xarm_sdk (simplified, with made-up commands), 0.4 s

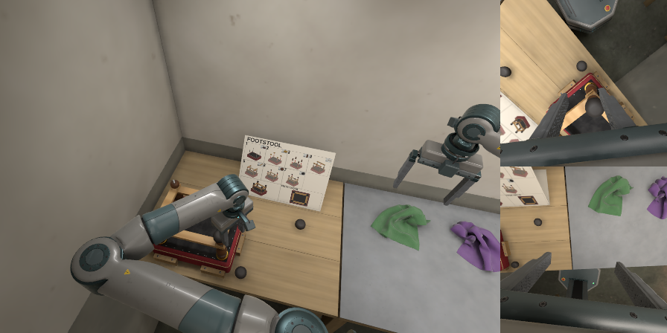R 603 32 516, 0 0 -100, 0 -100 0, 128. L 333 514 304, 0 1 -100, -93 36 0, 62. Base. Camera -44 301 1176, 59 25 -76, 42 -91 3
right.set_servo_cartesian([602.5, 31.8, 515.9, 179.9, 0.1, 0.0])
right.set_gripper_position(850)
left.set_servo_cartesian([333.3, 513.6, 303.7, 179.8, 0.3, -111.1])
left.set_gripper_position(413)
base.move(0.0, 0.0, 0.0)

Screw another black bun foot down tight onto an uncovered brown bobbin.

right.set_servo_cartesian([602.4, 31.9, 516.0, 179.9, 0.1, 0.0])
left.set_servo_cartesian([333.2, 492.1, 279.3, 180.2, 0.2, -92.2])
base.move(0.0, -0.1, 0.0)
